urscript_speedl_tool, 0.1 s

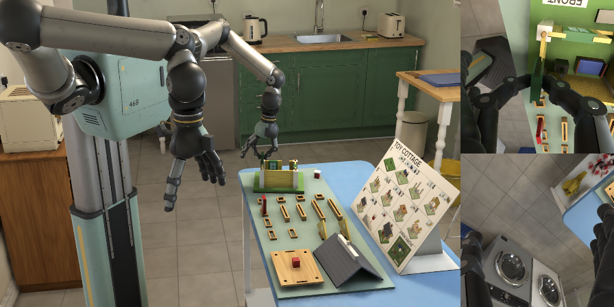R -92 480 948, 0 100 0, 57 0 82, 126, tips 0 -75 145, 23 74 147, 0 74 147, -23 74 147. L 107 781 1824, -14 99 1, 99 14 -9, 5, tips 0 12 144, 23 -78 145, 0 -11 146, -23 -78 145. Base. Camera 1722, -1 39 92, 100 3 0

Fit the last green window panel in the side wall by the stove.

speedl(in_tool([0.000, 0.000, 0.000, 0.00, 0.00, 0.00]), a=5) # right
rq_move(0) # right
set_thumb([0.000, 0.000, 0.000]) # right
set_index([0.000, 0.000, 0.000]) # right
set_middle([0.000, 0.000, 0.000]) # right
set_ring([0.000, 0.000, 0.000]) # right
speedl(in_tool([0.002, -0.005, 0.016, -0.17, 0.00, 0.00]), a=5) # left
rq_move(255) # left
set_thumb([0.000, 0.000, 0.000]) # left
set_index([0.000, 0.000, 0.000]) # left
set_middle([0.000, 0.000, 0.000]) # left
set_ring([0.000, 0.000, 0.000]) # left
set_base([0.000, 0.000, 0.00])
